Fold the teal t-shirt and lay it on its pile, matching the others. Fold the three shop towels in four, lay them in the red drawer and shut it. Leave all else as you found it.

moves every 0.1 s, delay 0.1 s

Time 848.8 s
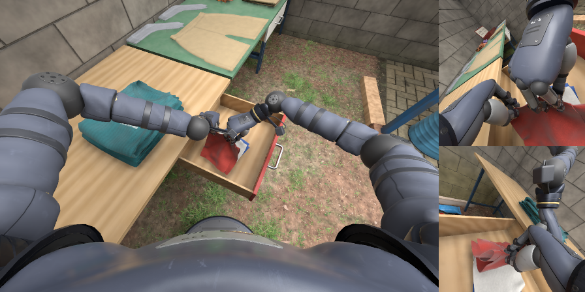C560 R513645338479598494406478475000t514536625i524549625m506552626r490542556l478542551e599590294 L494645351503599512477512403000t515464625i524450626m506450626r490458556l478458551e416563313 E500560

R506507509500499499500 L506507508498500501500
R507508509 L507508510498500500500
R507509509501499499500 L507509510498500500500
R506510508 L506509509498500501500
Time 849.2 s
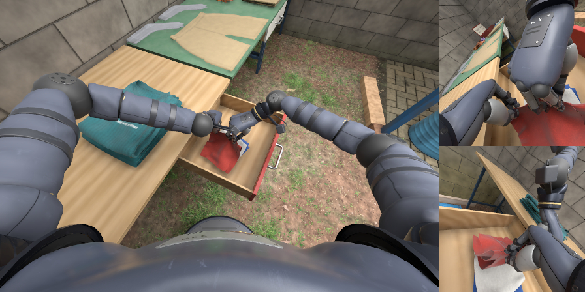C560 R515648341479598494406478474000t514536625i524549625m506552626r490542556l478542551e597590295 L497648354502600509478509403000t515464625i524450626m506450626r490458556l478458551e420564314 E500560

R505510508500499499500 L505509509497500501500
R505510507500499499500 L506510508497500501500
R505511507 L505511508497500501500
R505512506500499499500e494500504 L505512507497500500500e512503502
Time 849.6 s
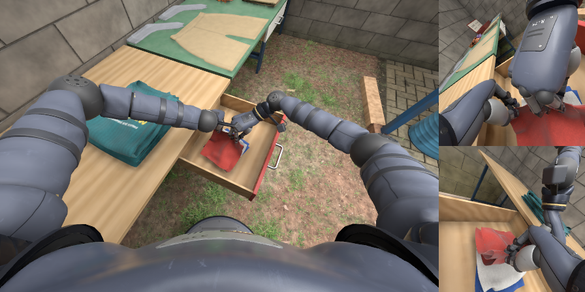C560 R518653345481598494406480473000t514536625i524549625m506552626r490542556l478542551e594592296 L500653358501600504477505403000t515464625i524450626m506450626r490458556l478458551e425566315 E500560

R504511506 L505512507497500500500
R504511507501499499500 L505511507496500501500e510508500
R504513506501499499500 L504512506495500501500e508514498
R504513505501499498500 L504512506495500501500e509513498
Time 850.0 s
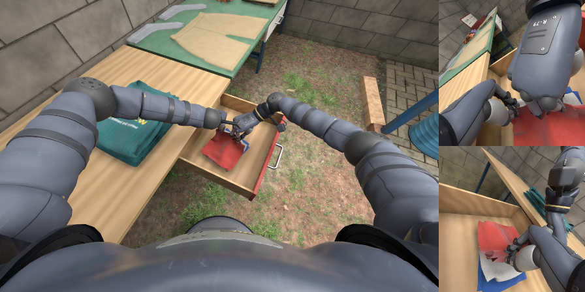C560 R520658348482598494406481471000t514536625i524549625m506552626r490542556l478542551e591592298 L502658361500600499477499403000t515464625i524450626m506450626r490458556l478458551e430568315 E500560

R504513505 L504513506495500501500
R503511505 L504512506495500502500
R503510504500500499500 L503511505496500502500
R503508503501500498500 L503508504497500501500
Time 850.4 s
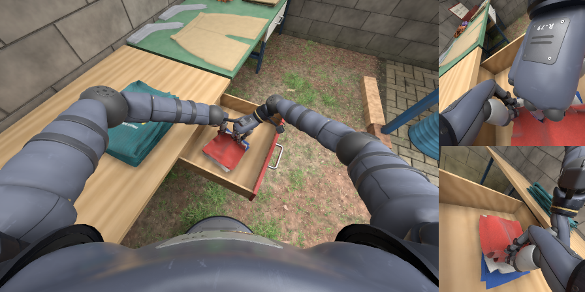C560 R522663350483598495406483470000t514536625i524549625m506552626r490542556l478542551e587594299 L503663364498600491478490403000t515464625i524450626m506450626r490458556l478458551e435573315 E500560

R501506502 L502506502497500500500
L501503501
R500501500
hold
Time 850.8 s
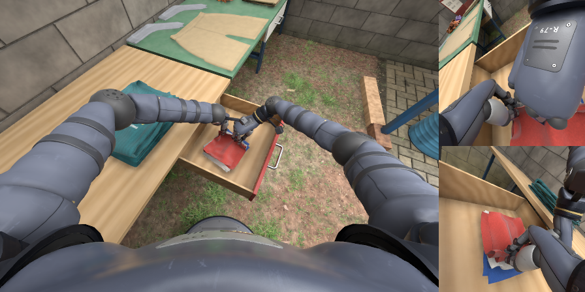C560 R522666351485599496406484470000t514536625i524549625m506552626r490542556l478542551e585594299 L504666365497599486478486404000t515464625i524450626m506450626r490458556l478458551e438574315 E500560

hold
R501499501500499499500 L500499501
R503499501500499498500t504530487i496489495m499489493r500500501l500500501 L500500503501501500500t503471487i496512495m499511493r500500501l500500501
R503500501500499498500t502510495i500504500m500504498r500500503l501498503 L501500504502501500500t501491496i499497500m500496498r501502503l500500503
R504500501501499498500t502490499i501519501m501515499r500498508l501497505 L501500503502501500500t500511499i500482500m499485500r500500505l501502506
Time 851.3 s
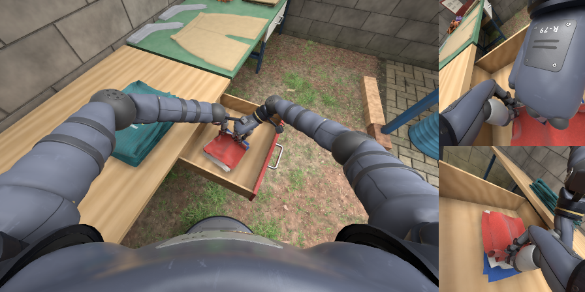C560 R523666351486599496406486469000t514536625i524549625m506552626r490542556l478542551e585594300 L505666365497599487477487404000t515464625i524450626m507450626r490458556l478458551e438574315 E500560

R504500501501499498500t502484500i501520500m501517500r500499506l500499504 L501500503502501499500t499516500i501480500m500483500r500501508l500502504
R503500501501499498500t501481501i499518499m501517501l500499503 L501500503502501499500t499518500i500482499m499481500r500501506l500501502
R502500501t500491500i499508499m500508500r500500502 L500500503502500500500t500509500i500491499m499489500l500500502
R503500501500499499500t500498500m500502500r500500502l501500502 L501500503502500500500t500502500i500497499m499495500r500500502
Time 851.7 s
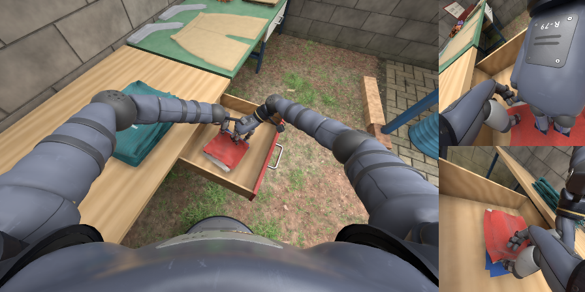C560 R525666352489599497406489467032t515523624i524570626m506570625r490541563l478539556e585593300 L505666367498599490475490404030t515477624i524430626m507432625r490459564l478460556e438575314 E500560

R504500501500498498500 L501500503502501499500r500500501
R503500501501498498500r500500502l500500502 L501499503502501499500i500501500m500501500l501500501
R502499501501499498500r500499501l500500502 L501500503
R502499501501499498500 L501500503502501500500
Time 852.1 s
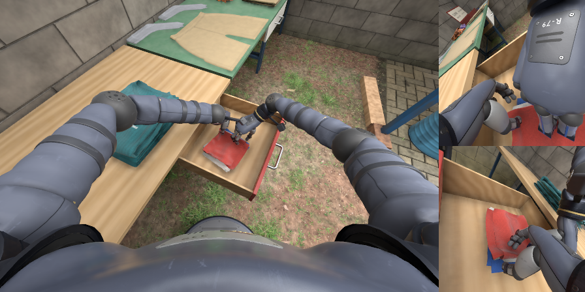C560 R526666352492600497407491465037t515521624i523573625m506572625r490541565l479539558e585592301 L505666368498600493475493404037t515479624i524427625m506427625r490460566l478460558e438575314 E500560

Ll500501501
R501500500
hold
hold
R503499503 L502499503501500499500
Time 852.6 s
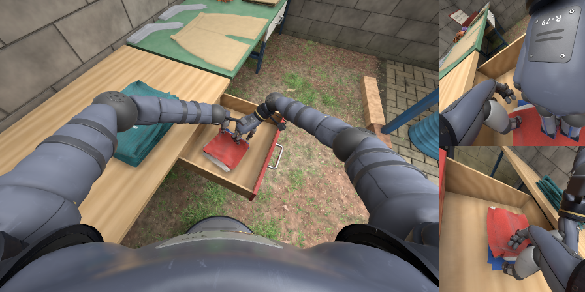C560 R527666353494600498407493464037t515521624i523573625m506572625r490540566l479539560e585592301 L506666369498600495474495404036t515479624i524428625m506428625r490460566l479461559e439576314 E500560

R506498506 L503498506502501499500
R507495508 L504495507504501499500
R508493508500501500500 L505492508505501499500
R506488507499502501500 L504488506504502499500e500492503
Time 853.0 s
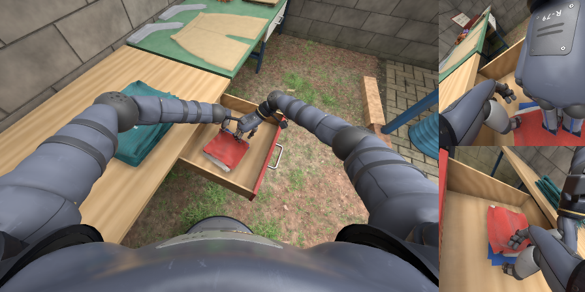C560 R529665355493600498407493465037t515521624i523573625m506572625r490540566l479539560e584591302 L507665371499600498473498404036t515479624i524428625m506428625r490460566l479461559e439576314 E500560

R505484505499503502500 L503484504503502499500
R503482502500504502500 L501482502503502499500
R502483500500506502500 L500483500502502499500
R501483499499507502500e516493495 L499483500502502499500
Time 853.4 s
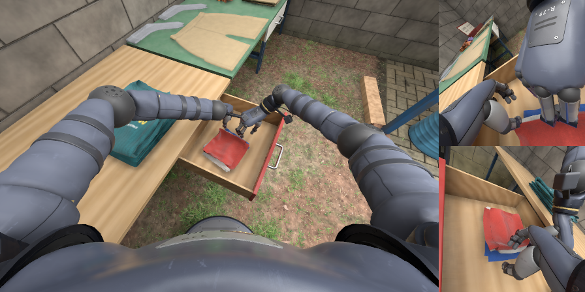C560 R531659357491600497405491469037t515521624i523573625m506572625r490540566l479539560e588589302 L508659374501600504470504405036t515479624i524428625m506428625r490460566l479461559e438572315 E500560

R501483498499506502500e516492495 L500483499
R501483498500506502500 L500483499501501499500
R500484498500506503500 L500483499502502499500
R499483497499506503500 L499483498502502500500
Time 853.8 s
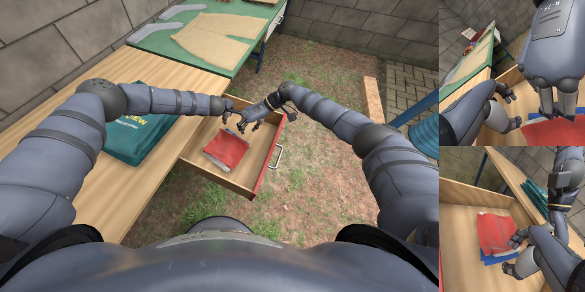C560 R532651356488599498403488478037t515521624i523573625m506572625r490540566l479539560e595586299 L508651374502600506468506405036t515479624i524428625m506428625r490460566l479461559e434568316 E500560

R499483496499506502500 L499483497502502500500
R499485496500506502500 L499485496e493488501
R499487496500505502500 L499487497501501499500e494489501
R499490496499504501500 L499490498
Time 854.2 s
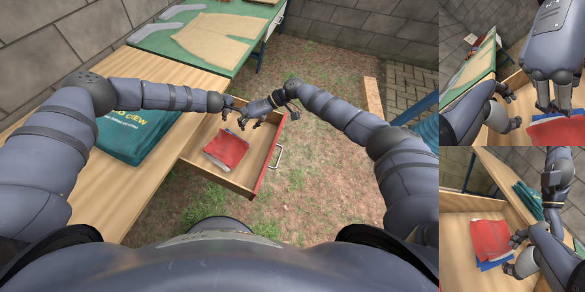C560 R531644355484599499402484487037t515521624i523573625m506572625r490540566l479539560e601585296 L508644372503600509465509407036t515479624i524428625m506428625r490460566l479461559e431564316 E500560

R499493498499503501500 L499494498500501500500
R499497499 L500496499
hold
R500500500
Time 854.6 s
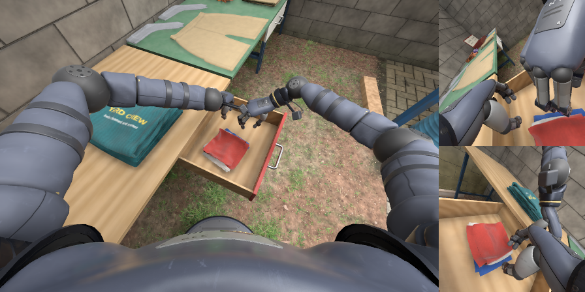C560 R531641354483598498402483492037t515521624i523573625m506572625r490540566l479539560e603584295 L508641372504599510464510407036t515479624i524428625m506428625r490460566l479461559e429561317 E500560

hold
R500498499t500504500i500496500m500496500 L499499500t500505500i500495500m500495500
R503492495501502502500t500505500i500495500m500495500 L498494498501500500500t500513500i500486500m500487500
R506485490501505504500t500505500m500495500 L496488495502500499500t500521500i500479500m500479500
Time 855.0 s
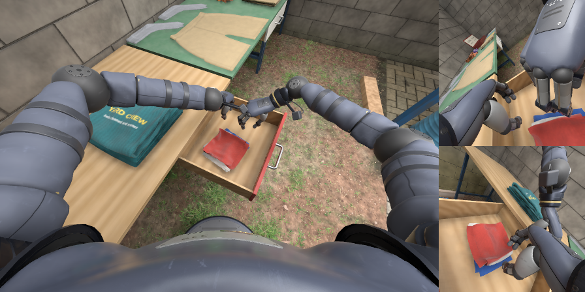C560 R531640354482598499402482492033t515523624i523571625m506570625r490540566l479539560e603584295 L508641372504599510464510407041t515481624i524425625m506425625r490460566l479461559e429561316 E500560

R510478483500507507500t500505500i500495500m500495500 L494481491503499499500
R513472478500509509500t500504500i500495500m500495500e533490470 L492476489503499499500m500491500
R514474475501511509500t499504500i500495500m500495500 L491475489503499499500
R514478474501511510500t499504500i500495500m500495500 L490477490503499499500
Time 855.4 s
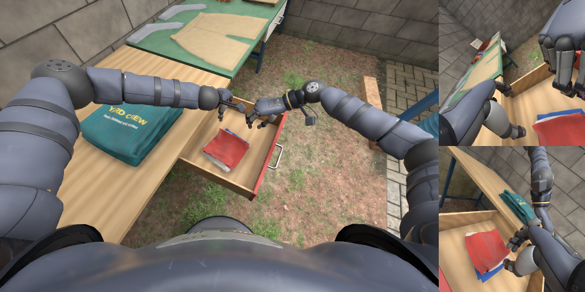C560 R535630346472596503404472504020t516529624i523564625m506564625r490540566l479539560e615581285 L505632368505599514465515407079t515500624i524406625m506406625r490460566l479461559e423558316 E500560

R514484474500510510500t500504500i500495500m500495500 L490479490504499498500e484488496
R515490474500510510500t500505500i500495500m500495500 L490479490504498498500e486489496
R516497471501509510500t500505500i500495500m500495500 L489481490502497499500
R518501469503508510500t500505500i500495500m500495500 L488482490502496500500
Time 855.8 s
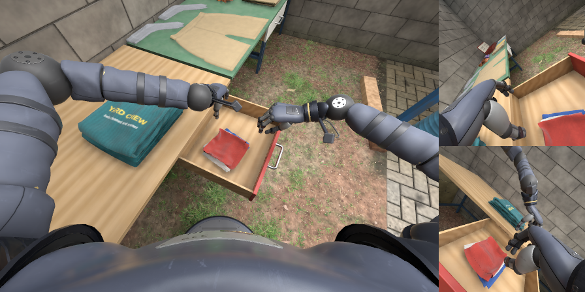C560 R541623335459591509411458518009t515534625i523558625m506558625r490540566l479539560e627577268 L500622364507598520468521407079t515501624i524406625m506406625r490460566l479461559e416553314 E500560

R520505466503507510500t500505500i500495500m500495500 L488483490502496500500
R520508465503506510500t500505500i500494500m500495500 L488484492501496500500
R516507473503505508500t500505500 L490488494501497500500
R510506482502503505500t500505499i499497499m500497499 L493493496501498500500
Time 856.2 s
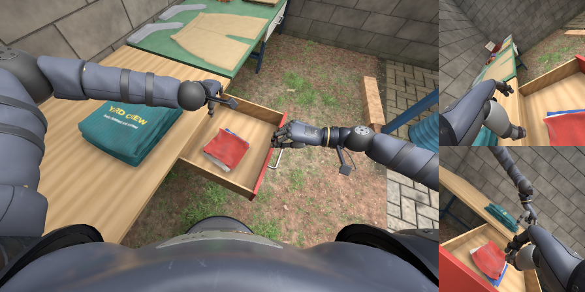C560 R549625321448583518421445525000t515540625i524552626m506552626r490540566l479539560e635571249 L495615360506597523474523406079t515501624i524406625m506406625r490460566l479461559e410550312 E500560

R507506486501502504500t501514495i498493497m499493497r500500498l500500498 L494495498500498500500
R507505486501502504500t501515494i498493497m499493496r500500497l501500497 L494495498500498500500
R508504485501502504500t501508497i499496498m500496498r500500497 L495494497501498500500
R507506484501503505500t500503499i500498499m500498499r500500497l501501497 L494493496501498500500
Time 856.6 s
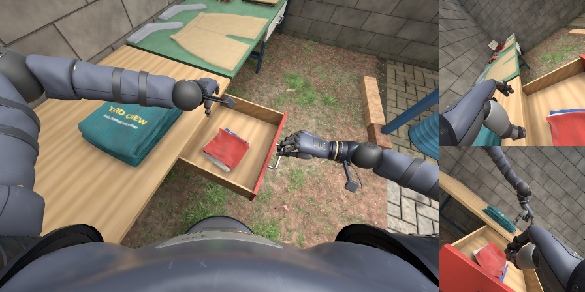C561 R553627314443579522425439527000t515543624i523550625m506550625r490540563l479539557e636567242 L492612359505597524477524406079t515501624i524406625m506406625r490460566l479461559e407549310 E500560

R508509482502504505500r500500497e494519467 L491492496501498500500e493493496
R510510481502504506500r500501498l500500498e493518466 L490492496501497499500e492493496
R509511482502504507500m500498499l500500499e490520466 L488492495501497499500
R506513483503506508500m500499499e484527463 L485490493501496500500
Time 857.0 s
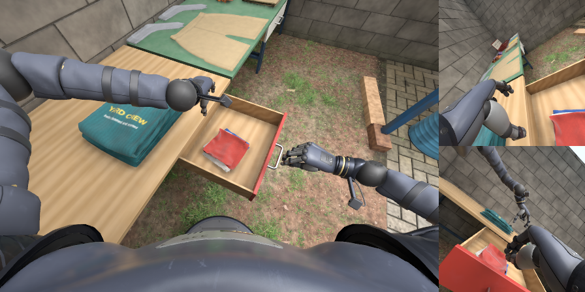C560 R557631307438573528433432529000t515542624i524551625m506550625r491541560l479540555e635574229 L489609357505597526481526405079t515501624i524406625m506406625r490460566l479461559e404546309 E500560

R503518484504506510500e476537463 L482488493502495500500
R500526488505503512500e467550471 L480488492502495500500
R497532493507500513500e457558482 L478488493501495500500
R495539496507500514500e449560491 L475489494501495500500
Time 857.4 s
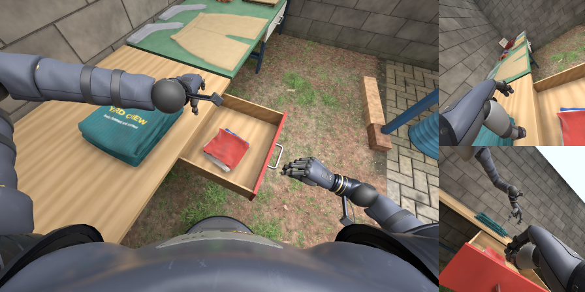C560 R557640301429560537447420527000t515542624i524551625m506551625r491541560l479540554e624590214 L480604354504596529488529405079t515501624i524406625m506406625r490460566l479461559e398544305 E500560

R494543497507500514500e444557502 L474491495501495500500
R492542498507499514500m500498499e445550512 L473492495501495500500
R491535499506499512500e452539519 L475492496501495500500
R490525501505500509500e463527518 L479494496500495500500
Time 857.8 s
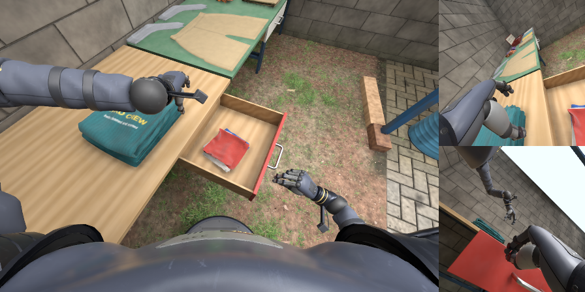C560 R554657300418538542466408518000t515542624i524551625m506551625r491541560l479540554e601615214 L469600352502595531495531405079t515501624i524406625m506406625r490460566l479461559e390542299 E500560

R488516503503500506500e474517515 L484495496500495500500
R488509506 L489496498
R491504506 L494498499500498501500
R495501503
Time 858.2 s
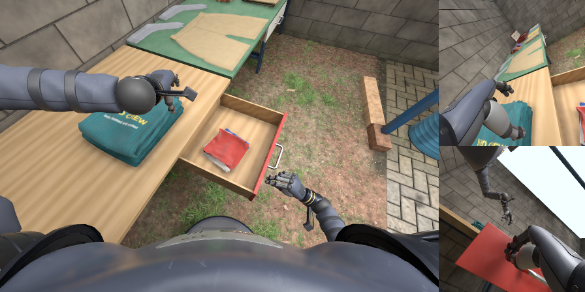C560 R549663302415530544473405514000t515542624i524551625m507551625r491541560l479540554e588624221 L462598350500595531501531405079t515501624i524406625m506406625r490460566l479461559e385541294 E500560

L500500500
hold
hold
R499500501
R497500502
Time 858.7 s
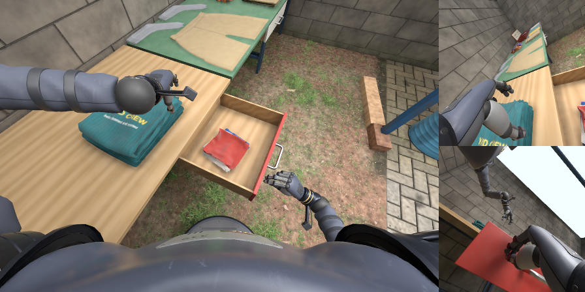C560 R548663302415531544472405514000t515542624i524551625m507551625r491541560l479540554e588624221 L462598350499595531501531405079t515501624i524406625m506406625r490460566l479461559e385541294 E500560

R494500503
R492499504
R492499504
R491500504m499498499
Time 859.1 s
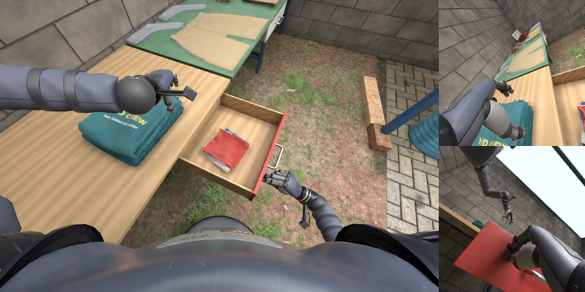C560 R546663304415531543472405514000t515542624i523549624m507551625r491541560l479540554e586624222 L462598350499595531501531405079t515501624i524406625m506406625r490460566l479461559e385541294 E500560

R489501506t501504498
R487501507
R486501507
R487502507t501504499
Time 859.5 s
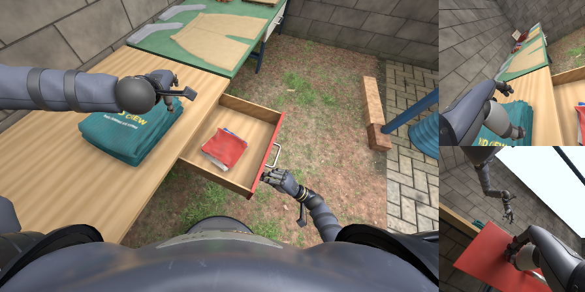C560 R543662305415531543473405514000t514541624i523548624m506550625r491541560l479540554e585625222 L462598350499595531501531405079t515501624i524406625m506406625r490460566l479461559e385541294 E500560

R487502507
R487502507
R488501507i500501501
R489501506
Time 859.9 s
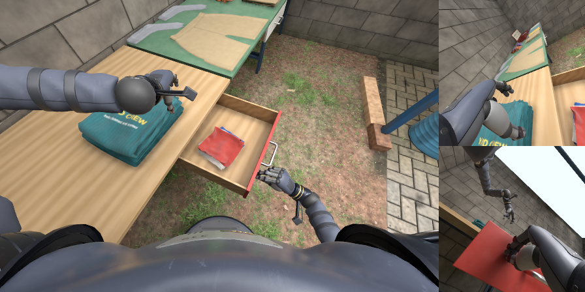C560 R539663307415531543473405514000t514541624i523548624m506550625r491541560l479540554e583626224 L462598350499595531501531405079t515501624i524406625m506406625r490460566l479461559e385541294 E500560

R490501506
R492501505t501504498
R494501504i501502500
hold
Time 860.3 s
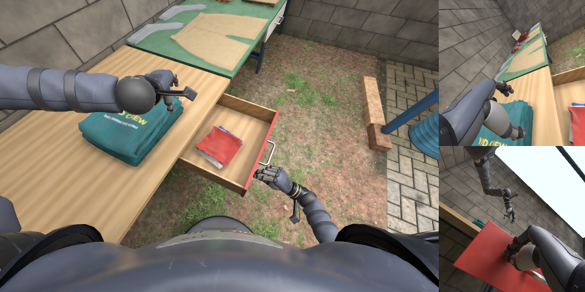C560 R538663308415531543473405514000t514540624i523548624m506550625r491541560l479540554e582626224 L462598350499595531501531405079t515501624i524406625m506406625r490460566l479461559e385541294 E500560

hold
Rt500504499
R495501503
R492501505t500503499
R488501507
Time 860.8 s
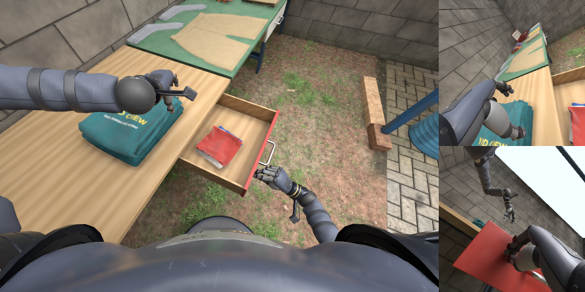C560 R537662308415531543473405514000t514541624i523548624m506550625r491541560l479540554e582626224 L462598350499595531501531405079t515501624i524406625m506406625r490460566l479461559e385541294 E500560

R483501509
R480501511
R479502512
R479502512e492503509
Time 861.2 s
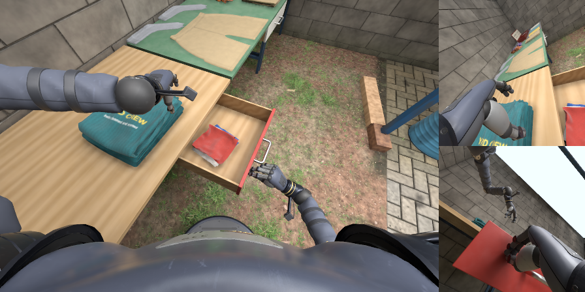C560 R532662311415531543473405514000t514540624i523548624m506550624r491541560l479540554e579627226 L462598350499595531501531405079t515501624i524406625m506406625r490460566l479461559e385541294 E500560

R478501512
R478501511
R479501511
R479501512
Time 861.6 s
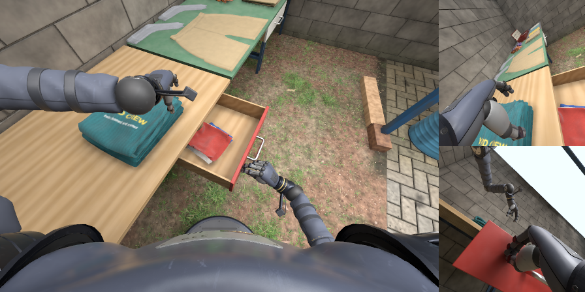C560 R525663314415531543473405514000t514540624i523547623m506549624r491541560l479540554e576629228 L462598350499595531501531405079t515501624i524406625m506406625r490460566l479461559e385541294 E500560

R478501512
R479501512
R479501512
R479501512
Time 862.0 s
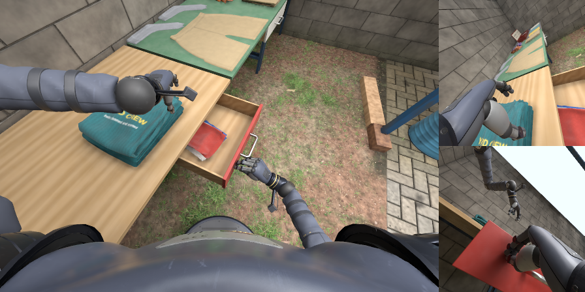C560 R517663318415531543473405514000t514540624i523547623m506549624r491541560l479540554e572630231 L462598350499595531501531405079t515501624i524406625m506406625r490460566l479461559e385541294 E500560

R479501512i501503502
R479501512
R479501512
R479501512i501503501e491502511
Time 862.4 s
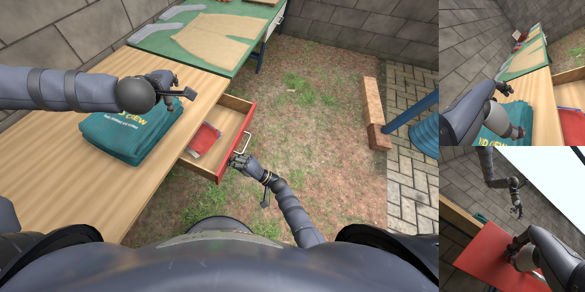C560 R510663322415531543473405514000t514540624i523547624m506549624r491541560l479540554e568631235 L462598350499595531501531405079t515501624i524406625m506406625r490460566l479461559e385541294 E500560

R479501512
R479501512
R479501512
R478501512
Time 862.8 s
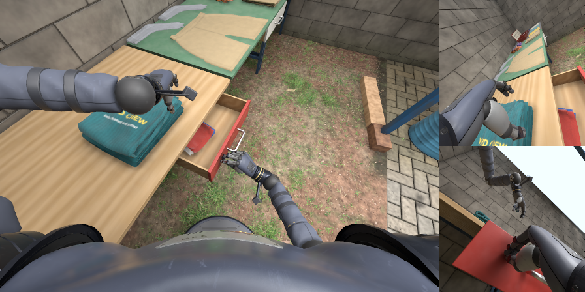C560 R503663325415531543473405514000t514540624i523547624m506549624r491541560l479540554e564631239 L462597350499595531501531405079t515501624i524406625m506406625r490460566l479461559e385541294 E500560

R479501512
R479501512
R479500512
R479500512
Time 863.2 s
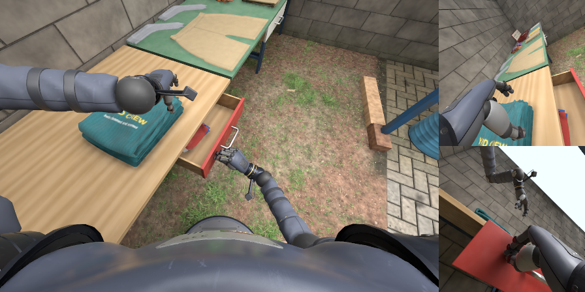C560 R496663329415531543473405514000t514540624i523547624m506549624r491541560l479540554e559631243 L462597350499595531501531405079t515501624i524406625m506406625r490460566l479461559e385541294 E500560

R479501513
R479501513
R479500512e490498515
R479500512e493497516
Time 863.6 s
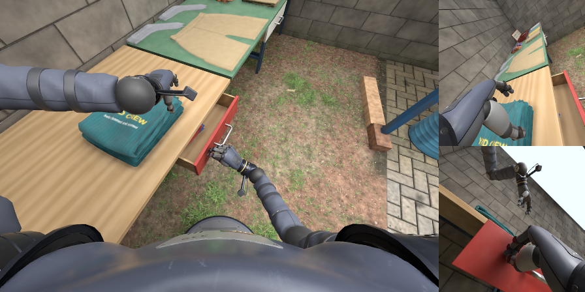C560 R489663333415531543473405514000t514540624i523547624m506549624r491541560l479540554e555631247 L462597350499595531501531405079t515501624i524406625m506406625r490460566l479461559e385541294 E500560

R479500512t500503499i501504502e494497517
R479500512e494497517
R480500511e493497516
R483500510e492497514
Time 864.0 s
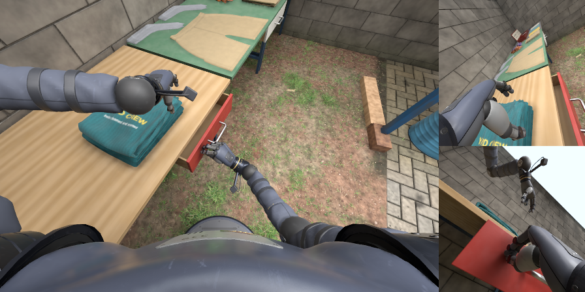C560 R482663336415531543473405514000t513539624i523546624m506549624r491541560l479540554e553630253 L462598350499595531501531405079t515501624i524406625m506406625r490460566l479461559e385541294 E500560

R486500508e494497512
R489500507e496497510
hold
hold
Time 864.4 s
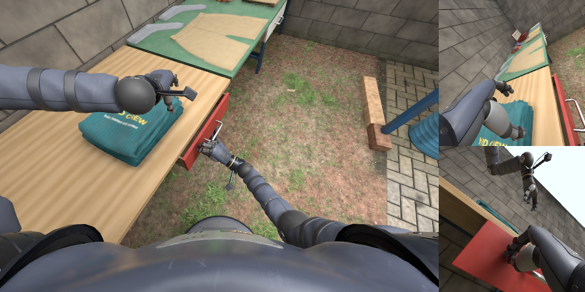C560 R478663338415531543472405514000t513539624i523546624m506549624r491541560l479540554e552629257 L462598350499595531501531405079t515501624i524406625m506406625r490460566l479461559e385541294 E500560

Ri502505501
hold
R496500504
R495500504
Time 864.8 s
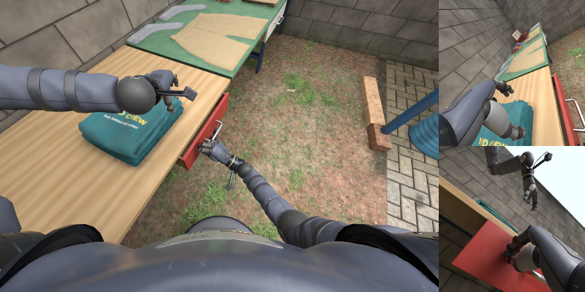C560 R478663338415531543472405514000t514540624i524547623m506549624r491541560l479540554e552629257 L462598350499595531501531405079t515501624i524406625m506406625r490460566l479461559e385541294 E500560

R493500505
R491500506e498498509
R490500506e498497510
R490500507e496497510
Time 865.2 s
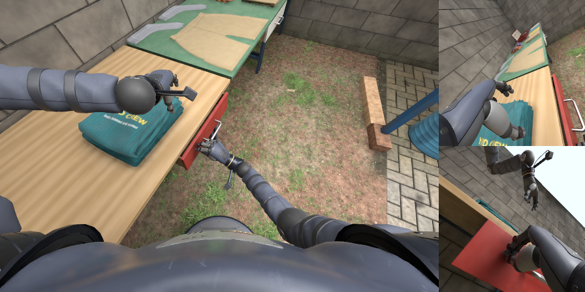C560 R476663339415531543472405514000t514540624i524547623m506549624r491541560l479540554e552629259 L462598350499595531501531405079t515501624i524406625m506406625r490460566l479461559e385541294 E500560

R490500507i501504502e495497510
R490500507e495497510
R490500507e494497510
R490500506e494497509
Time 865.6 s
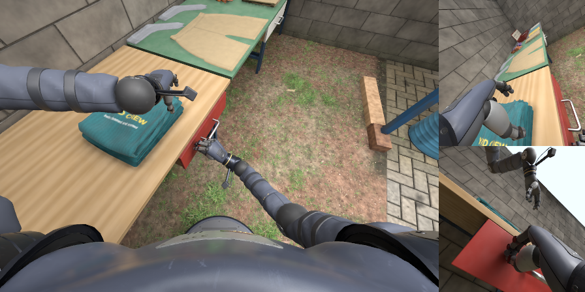C560 R474663340415531543472405514000t513540624i523547623m506549624r491541560l479540554e551628262 L462598350499595531501531405079t515501624i524406625m506406625r490460566l479461559e385541294 E500560

R491500506e495497509
R492500506e496497508
R493500505e497497507
hold
